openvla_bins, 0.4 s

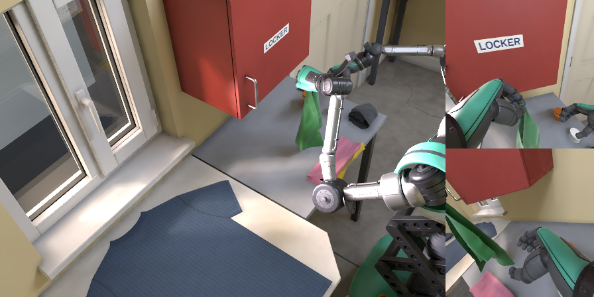R 419 -217 1789, -32 94 -9, -90 -27 35, 49, tips 15 15 125, 21 79 125, 4 79 126, -12 79 121, -28 82 109. L 296 -226 1568, 21 11 97, 82 53 -23, 0, tips 15 -42 122, 21 -55 125, 4 -56 124, -12 -52 122, -28 -54 109. Base. Camera 2169, -9 -67 -73

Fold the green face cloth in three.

126 139 130 121 125 129 130 128 128 128 128 128 128 128 128 128 128 128 128 128 128 128 126 129 127 125 148 125 0 128 128 128 128 128 128 128 128 128 128 128 128 128 128 128 128 128 128
